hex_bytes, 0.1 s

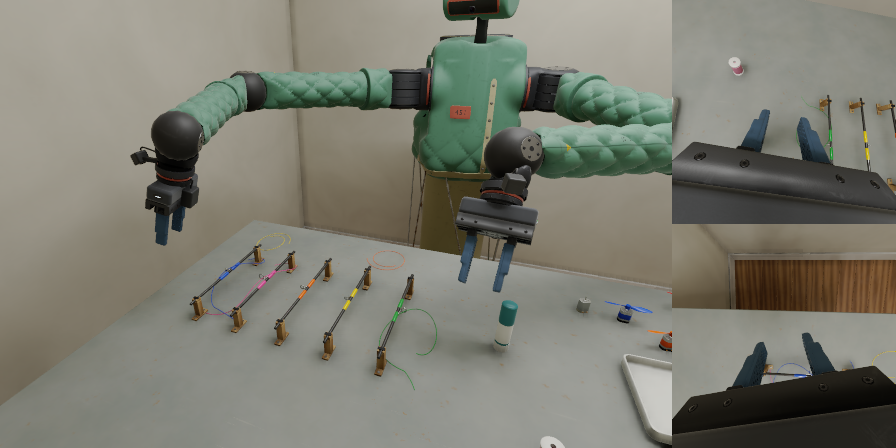R -351 355 700, -30 95 4, 14 0 99, 50. L 215 344 492, -32 79 -53, -86 0 51, 40. Camera 1304, -1 44 90, 100 2 0

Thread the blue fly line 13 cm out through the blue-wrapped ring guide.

83382E8048178107BB8BA800802800800800800A2E
